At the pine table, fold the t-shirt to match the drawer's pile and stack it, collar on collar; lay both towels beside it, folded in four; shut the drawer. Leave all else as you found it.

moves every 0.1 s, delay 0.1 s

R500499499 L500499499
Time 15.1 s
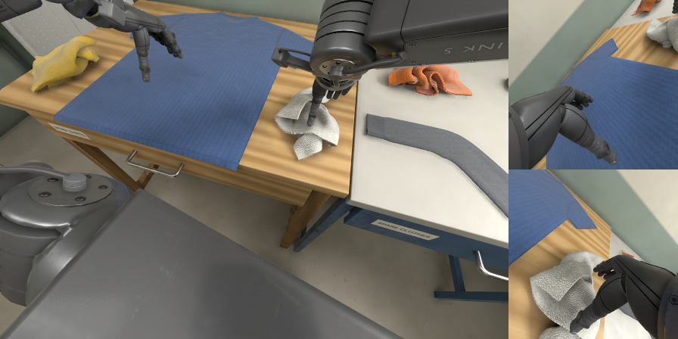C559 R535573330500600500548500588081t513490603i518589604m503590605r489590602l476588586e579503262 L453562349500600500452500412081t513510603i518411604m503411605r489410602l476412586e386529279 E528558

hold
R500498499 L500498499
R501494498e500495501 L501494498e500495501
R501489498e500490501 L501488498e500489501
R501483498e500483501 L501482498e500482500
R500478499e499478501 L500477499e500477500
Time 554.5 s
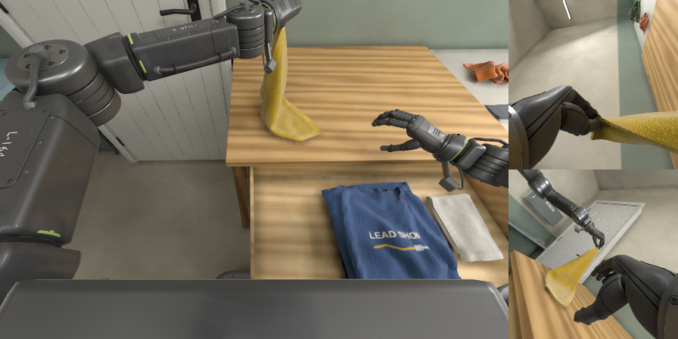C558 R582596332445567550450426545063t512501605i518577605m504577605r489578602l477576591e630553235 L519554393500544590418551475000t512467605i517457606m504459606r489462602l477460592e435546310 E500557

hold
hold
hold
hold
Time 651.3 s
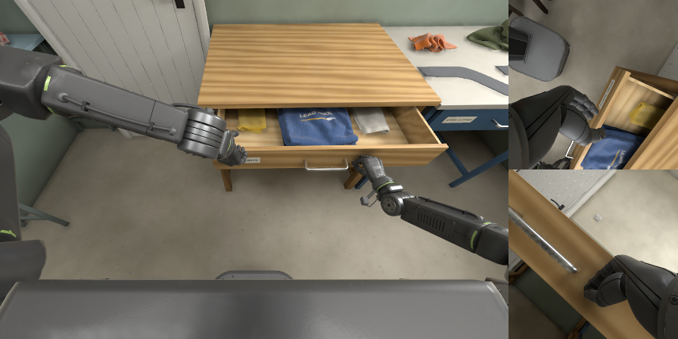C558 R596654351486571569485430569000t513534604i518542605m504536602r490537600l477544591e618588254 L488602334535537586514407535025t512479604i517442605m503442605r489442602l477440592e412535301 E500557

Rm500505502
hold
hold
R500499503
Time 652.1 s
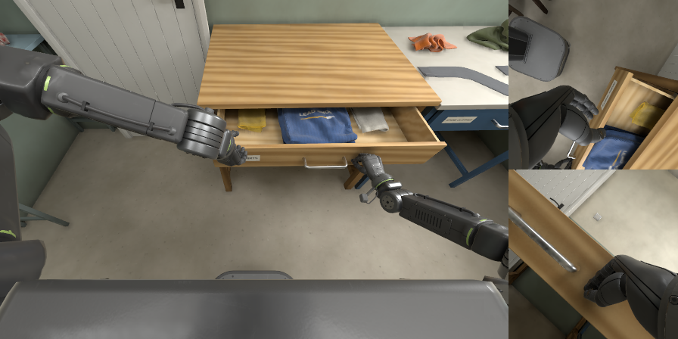C558 R596654353486571569486430570000t513534604i518542605m504536602r490537600l477544591e618588255 L488602334535537586514407535025t512479604i517442605m503442605r489442602l477440592e412535301 E500557

R500499496 B506500500
R500499494 B508500500
R500499492 B509500500
R500499491 B510500500
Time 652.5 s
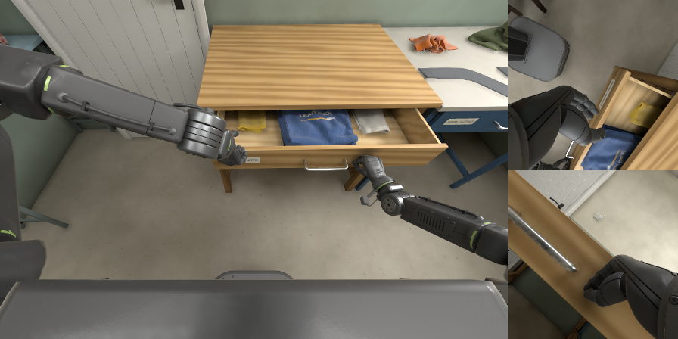C558 R596654350486571569485430570000t513534604i518542605m504536602r490537600l477544591e618587253 L488602334535537586514407534025t512479604i517442605m503442605r489442602l477440592e412535300 E500557

R500499490 B511500500
R500499488 B512500500
R500499487 B513500500
R500499485 B514500500
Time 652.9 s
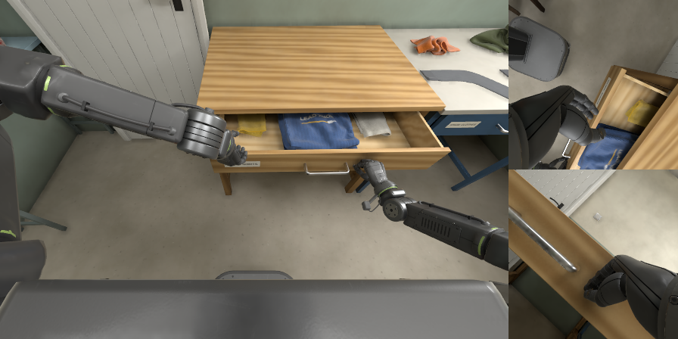C558 R596654346486571569485430570000t513534604i518542605m504536602r490537600l477544591e620586250 L488602334535537586514407535025t512479604i517442605m503442605r489442602l477440592e412535300 E500557

R500499484 B514500500
R500499484 B515500500
R500499483t500504498 B516500500
R500499482 B516501500
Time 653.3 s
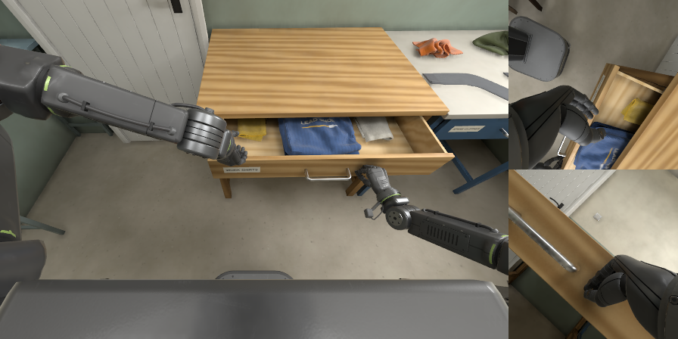C558 R596654339486571569485430569000t513534604i518542605m504536602r490537600l477544591e622584247 L488602334535537586514407534025t512479604i517442605m503442605r489442602l477440592e412535300 E500557

R500499482 B516501500
R500499481t500504499 B517500500
R499499481 B517500500
R500500481 B516500500
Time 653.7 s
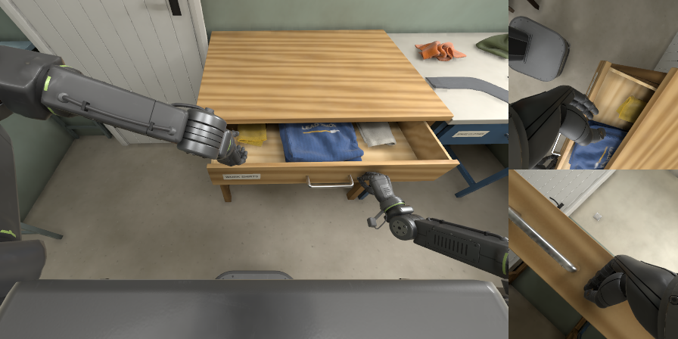C558 R596654332486571569486430570000t513533604i518541605m504536602r490537600l477544591e623581244 L488602334535537586514407535025t512479604i517442605m503442605r489442602l477440592e412535300 E500557

R500499481 B516500500
R500499481 B516500500
R500499482 B516500500
R500499482 B515500500
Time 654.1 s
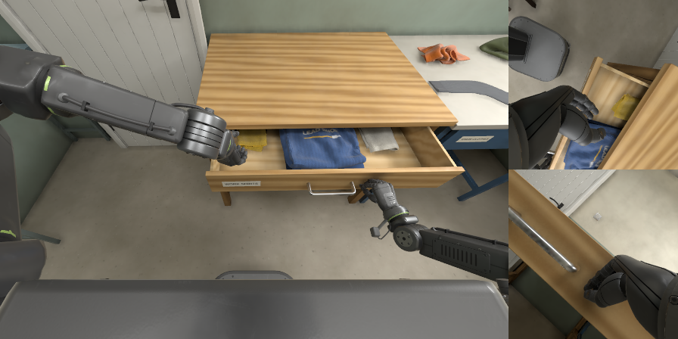C558 R596654325486571569485430570000t513533604i518542605m504536602r490537600l477544591e625579241 L488602334535537586514407535025t512479604i517442605m503442605r489442602l477440592e412535300 E500557

R500499483 B514500500
R500499484 B514500500
R500499485 B513500500
R500499486 B512500500
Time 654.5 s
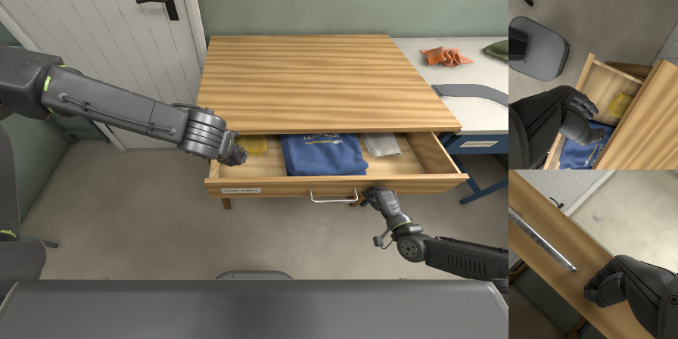C558 R596654319486571569485430570000t513533604i518542605m504536602r490537600l477544591e626576239 L488602333535537586514407535025t512479604i517442605m503442605r489442602l477440592e412535300 E500557

R500499488 B510500500
R500499489 B509500500
R500499490 B508500500
R500499491 B507500500
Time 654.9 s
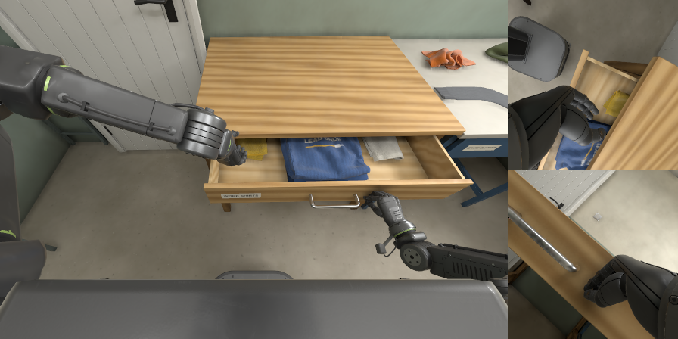C558 R596654314486571569485430570000t513534604i518542605m504536602r490538600l477544591e626575238 L488602333535537586514407535025t512479604i517442605m503442605r489442602l477440592e412534300 E500557

R499499493 B506500500
R499499495 B505500500
R500499496
B501500500
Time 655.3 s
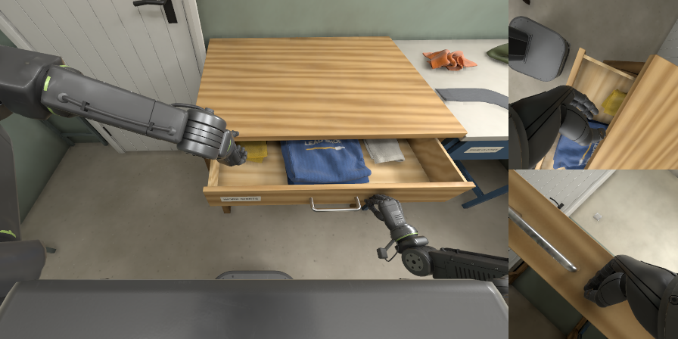C558 R596654311486571569486430570000t513534604i518542605m504537603r490538600l477544591e626574237 L488602333535537586514407535025t512479604i517442605m503442605r489442602l477440592e412534300 E500557

hold
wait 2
R499499507
R499499515
R499500522m500503502
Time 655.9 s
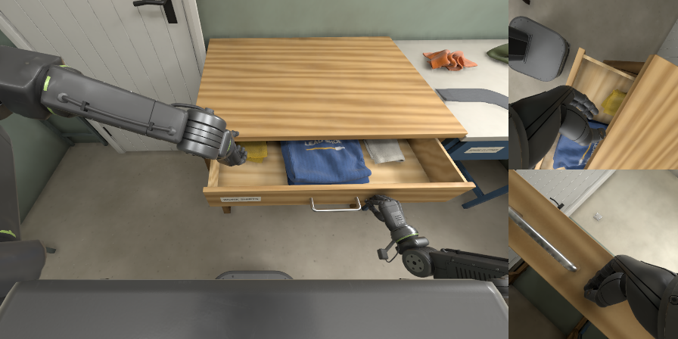C558 R596654311486571569485430570000t513534604i518542605m504538603r490539601l477544591e627574237 L488602333535537586514407535025t512479604i517442605m503442605r489442602l477440592e412534300 E500557

R500501528
R500501530
R500501530
R500501529
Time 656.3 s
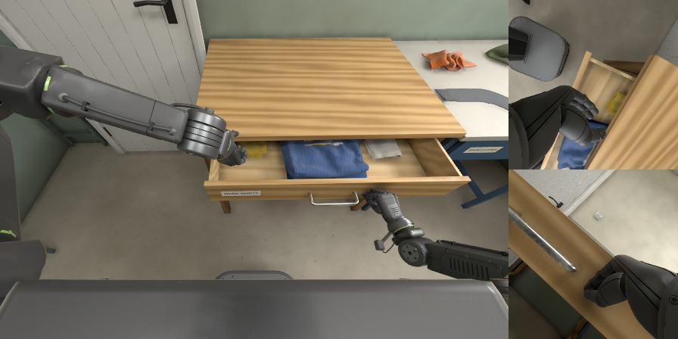C558 R596654318486571569485429569000t513534604i518542605m504536602r490537600l477544591e626576240 L488602334535537586514407534025t512479604i517442605m503442605r489442602l477440592e412535301 E500557

R500501528
R500501528
R500501528
R500501529t500503498
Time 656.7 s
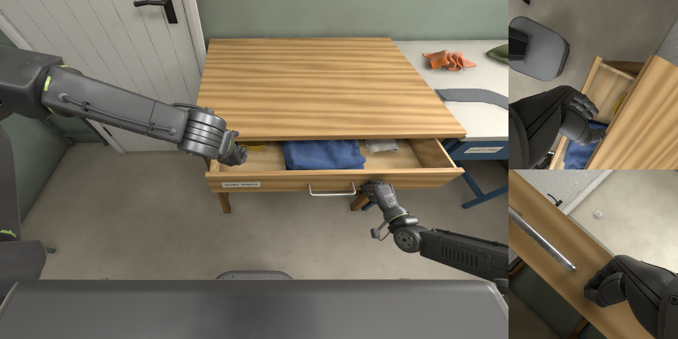C558 R596654326486571569485429569000t513534604i518542605m504536602r490537600l477544591e625579242 L488602334535537586514407534025t512479604i517442605m503442605r489442602l477440592e412535301 E500557

R500501529
R500501529m499505502
R500501528
R500500528
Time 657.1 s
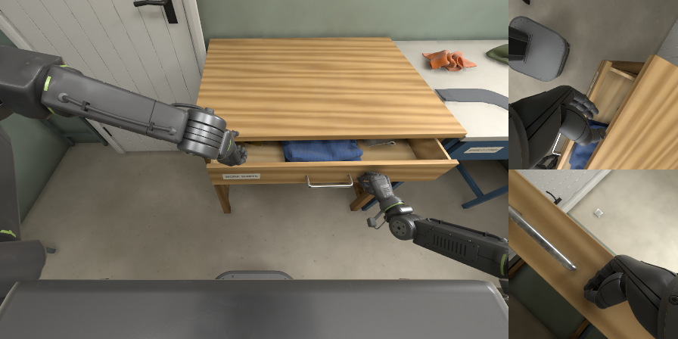C558 R596654334486571569485429569000t513533603i518542605m504536602r490537600l477544591e623583245 L488602334535537586514407534025t512479604i517442605m503442605r489442602l477440592e412535301 E500557

R500500528
R500500525
R500500522
R500500519
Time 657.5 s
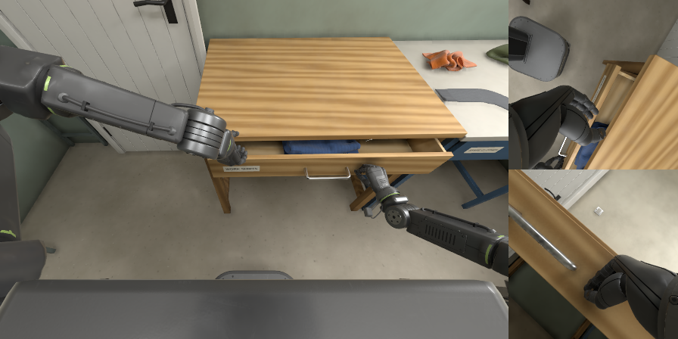C558 R596654342486571569485429569000t513533603i518542605m504536602r490537600l477544591e621586248 L488602334535537586514407535025t512479604i517442605m503442605r489442602l477440592e412535301 E500557

R500500518
R500500518
R500500517
R501500513
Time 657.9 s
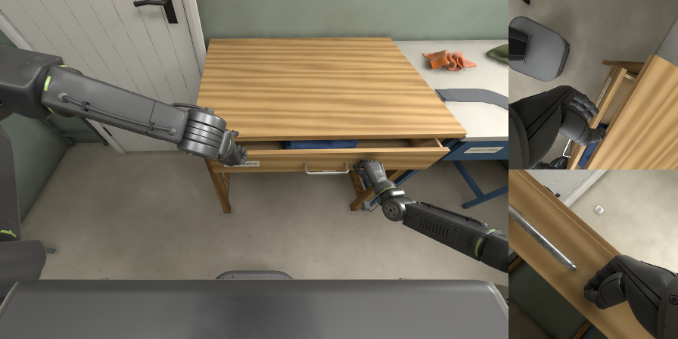C558 R596654347486571569485429569000t513533603i518542605m504536602r490537600l477544591e619588251 L488602334535537586514407535025t512479604i517442605m503442605r489442602l477440592e412535301 E500557

hold
hold
Rt500504499
hold
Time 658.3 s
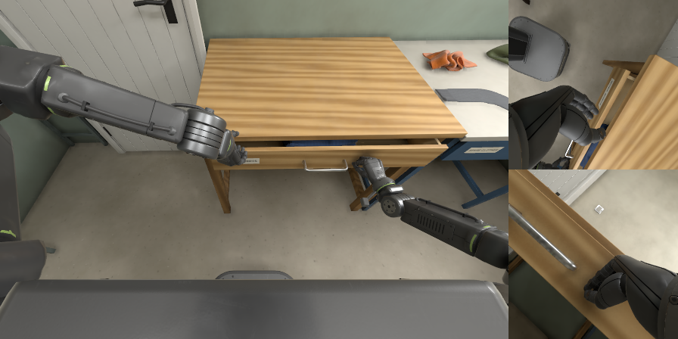C558 R596654350486571569485429569000t513533603i518542605m504536602r490537600l477544591e618589252 L488602334535537586514407535025t512479604i517442605m503442605r489442602l477440592e412535301 E500557

hold
R500500507
R500500510
R500500513m500505503
R500500514
R500500515
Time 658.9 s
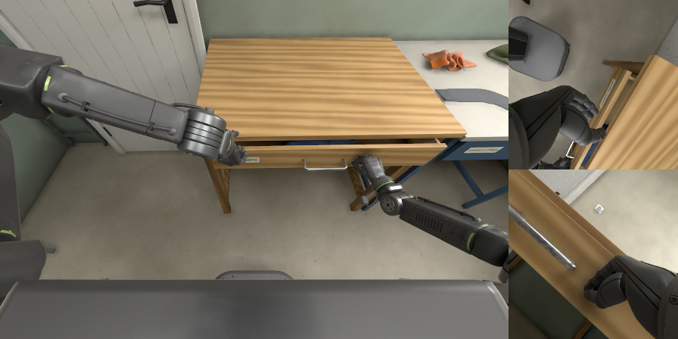C558 R596654351486571569485429569000t513533603i518542605m504536602r490537600l477544591e618589253 L488602334535537586514407535025t512479604i517442605m503442605r489442602l477440592e412535301 E500557

R500500514
R500500511
hold
hold
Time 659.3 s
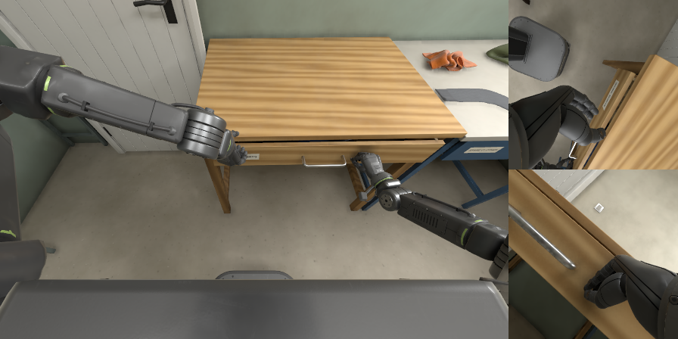C558 R596654355486571569485429569000t513533603i518542605m504536602r490537600l477544591e616590255 L488602334535537586514407535025t512479604i517442605m503442605r489442602l477440592e412535301 E500557

hold
hold
R500500507m499505503
R500500510
R500500510
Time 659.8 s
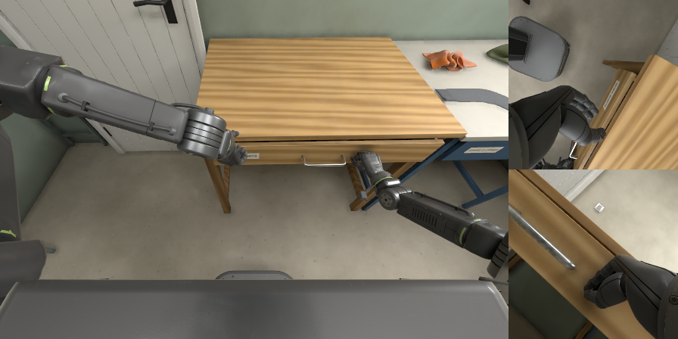C558 R596654356486571569485429569000t513533603i518541605m504536602r490537600l477544591e616590256 L488602334535537586514407535025t512479604i517442605m503442605r489442602l477440592e412535301 E500557

hold
hold
hold
R500500506
R500500509
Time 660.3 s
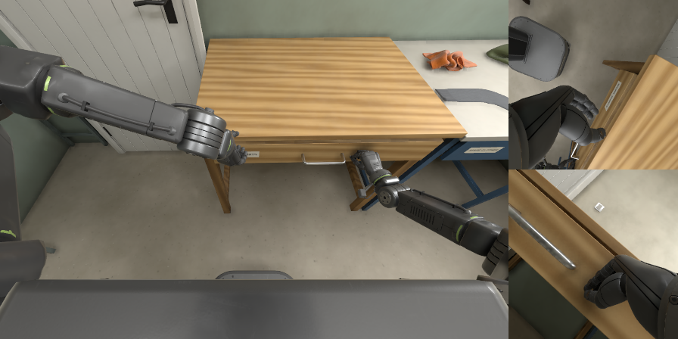C558 R596654357486571569485429569000t513533603i518541605m504536602r490537600l477544591e615591257 L488602334535537586514407535025t512479604i517442605m503442605r489442602l477440592e412535301 E500557

R500500509
hold
hold
hold
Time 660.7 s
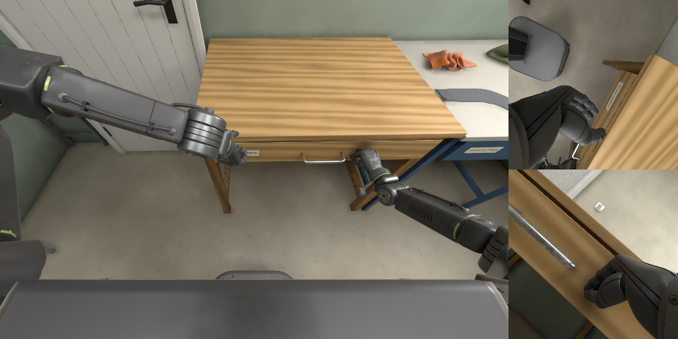C558 R596654359486571569485429569000t513533603i518541605m504535602r490537600l477544591e615591258 L488602334535537586514407535025t512479604i517442605m503442605r489442602l477440592e412535301 E500557

R500500506
R500500508
R500500508
hold
hold
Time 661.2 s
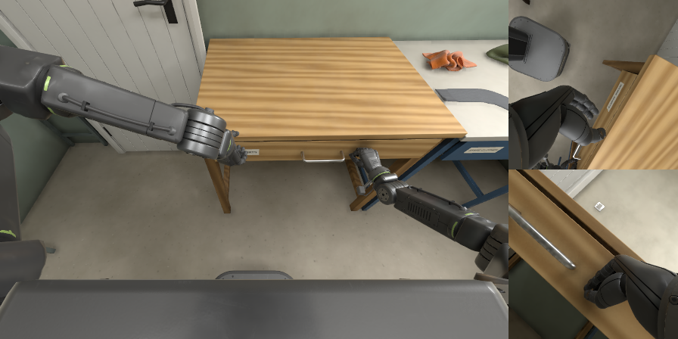C558 R596654360486571569485429569000t513533603i518541605m504535602r490537600l477544591e614592259 L488602334535537586514407535025t512479604i517442605m503442605r489442602l477440592e412535301 E500557

hold
R500500506
R500500508
R500500508
hold
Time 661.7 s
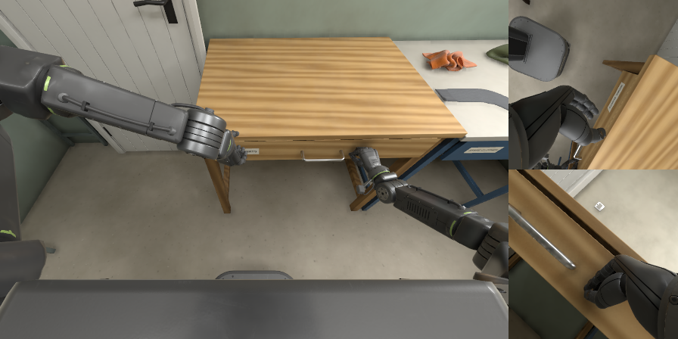C558 R596654361486571569485429569000t513533603i518541605m504535602r490537600l477544591e613592260 L488602334535537586514407534025t512479604i517442605m503442605r489442602l477440592e412535301 E500557

hold
hold
R500500507
R500500509
R500500509
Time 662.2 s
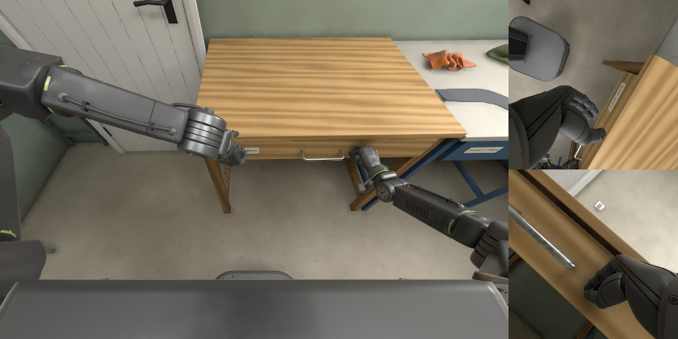C558 R596654362486571569485429569000t513533603i518541605m504535602r491536599l477544591e613592260 L488602334535537586514407535025t512479604i517442605m503442605r489442602l477440592e412535301 E500557

Rt500504499
hold
hold
R502499490t499500500i500504502m499511505r498510504l499504502e507493494 Lt500506500i500494500m500495500r500494500l500494500
R503496472t499482503i501518504m498528508r496527507l496517503e516487481 Lt500511500i500489500m500489500r500490500l500490500
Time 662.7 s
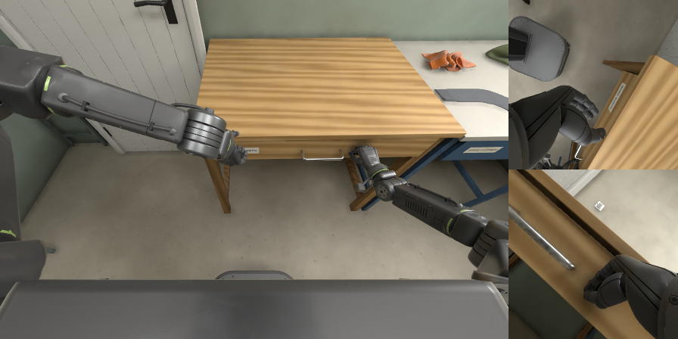C558 R596654363486571569485429569000t513532604i518540605m504533601r491534598l477544591e613592261 L489602334535537586514407534025t512479604i517442605m503442605r489442602l477440592e412535301 E500557

R504492457t499463501i501539502m497543506r497543505l498535498e523480471 Lt500516500i500484500m500485500r500485500l500484500
R504488448t500459498i500544498m498545500r500542501l500534495 Lt500518500i500483500m500484500r500483500l500484498
R504484449i499531496m501530497r501526498l503525493 Lt501517501i500482500m500482500r500484500l500485495
R504482453i499516496m502516497r502514497 Lt501516499m500484500r500486500l500489495
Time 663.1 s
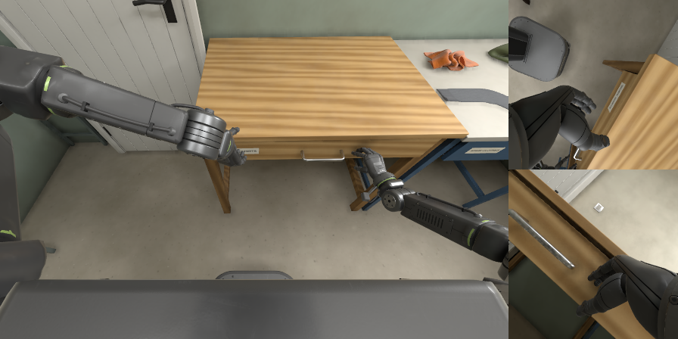C558 R597652351486571569486430570059t512502606i519574608m501574609r487574605l474574592e618587252 L488602333535538586514407535055t512494605i517426606m503427606r489427603l476424591e412534300 E500557

R505480458r501507498l502506497 Li500492499l500494497
R506477461 Li500496499r500493500l500495497
R507475462l500502499
R507475462 Ll500498499
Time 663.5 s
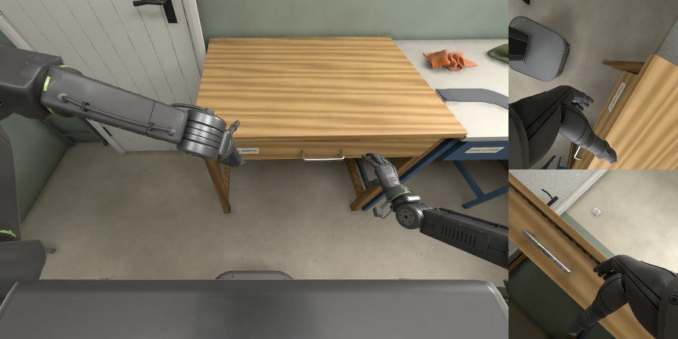C558 R599646337486571569485430570081t512489603i518589604m503589606r489589602l476587586e625577243 L488602333535537586514407535081t513510604i517412605m503411606r489412603l477414587e412534300 E500557

R507475462t500501500
R507475462
R506475463
R506476465
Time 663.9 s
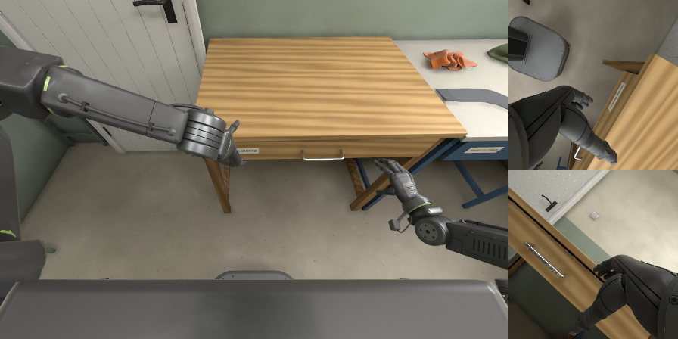C558 R602638325486571569485430570081t513489603i518590604m503590606r489590602l476587586e629564238 L488602333535537586514407535081t513510603i517412605m503411606r489410603l477412586e412534300 E500557

R504483475501500501500
R502490486
hold
hold
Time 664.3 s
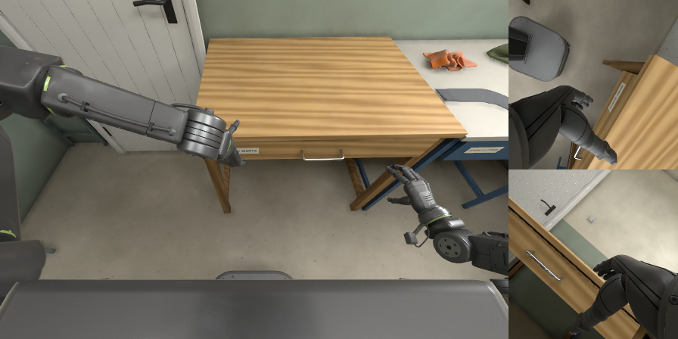C558 R603632316486571569486429569081t512489603i518590604m503590606r489590602l476587586e630554236 L488602333535537586514407535081t513510603i517412605m503411606r489410603l477412586e412534300 E500557

hold
hold
R499499499
hold
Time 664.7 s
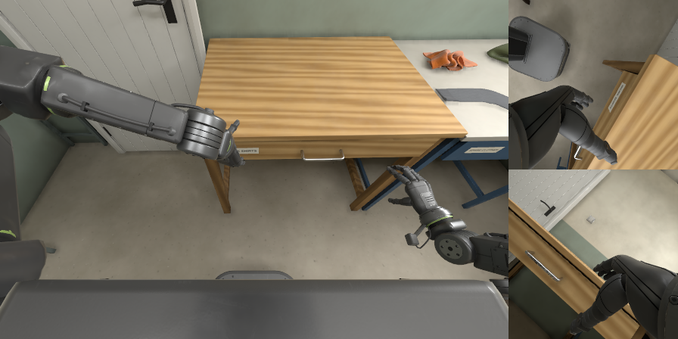C558 R603632316485571569486429569081t512489603i518590604m503590606r489590602l476587586e630554236 L488602333535537586514407535081t513510603i517412605m503411606r489410603l477412586e412534300 E500557

hold
hold
hold
hold
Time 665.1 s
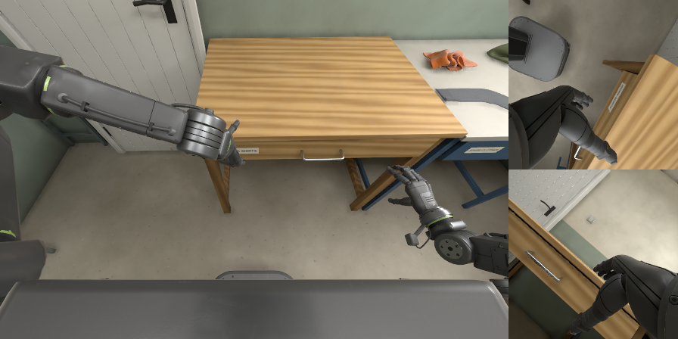C558 R603632316485571569486429569081t512489603i518590604m503590606r489590602l476587586e630554236 L488602333535537586514407535081t513510603i517412605m503411606r489410603l477412586e412534300 E500557

hold
hold
hold
hold
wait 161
done
